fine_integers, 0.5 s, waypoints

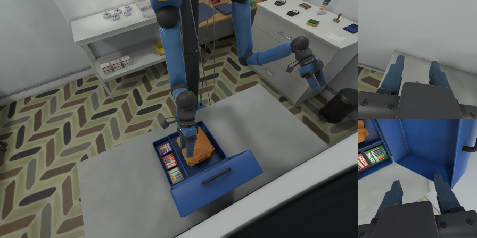R 610 -421 1164, 45 -28 -85, 88 -4 48, 57. L 652 299 1198, 82 8 -57, 10 -100 0, 46. Base. Camera 862 -534 1823, -52 20 -83, 46 88 -8
60968,-42118,116418,19384,17249,2123,5728,65165,29883,119782,-27452,-1319,-14299,4588,0,0,0

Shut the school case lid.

70047,-38189,119954,19352,17249,2206,5036,65150,29893,119799,-27491,-1114,-14253,4588,3,1,0
